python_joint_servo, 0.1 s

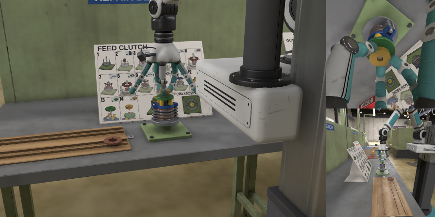R joints -25 29 113 0 38 44, 497 210 147, 0 0 -100, 95 -32 0, 29, tips 0 -23 146, 99 -32 141, 14 17 146, -13 18 146, -102 -33 138. Torso joints 755. Base. Camera -495 430 406, 93 -20 -30, -22 -98 -1
arm.servo_j([-0.443, 0.499, 1.977, 0.005, 0.666, 0.760])
arm.gripper.move(0.029)
arm.move_thumb(0.000, -0.023, 0.146)
arm.move_index(0.099, -0.032, 0.141)
arm.move_middle(0.014, 0.017, 0.146)
arm.move_ring(-0.013, 0.018, 0.146)
arm.move_little(-0.102, -0.033, 0.138)
torso.move(0.755)
base.move(0.000, 0.000, 0.000)

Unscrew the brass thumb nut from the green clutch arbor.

arm.servo_j([-0.439, 0.497, 1.977, 0.002, 0.669, 0.310])
arm.gripper.move(0.014)
arm.move_thumb(0.000, 0.006, 0.127)
arm.move_index(0.101, -0.032, 0.140)
arm.move_middle(-0.002, -0.002, 0.132)
arm.move_ring(0.002, -0.003, 0.131)
arm.move_little(-0.099, -0.032, 0.140)
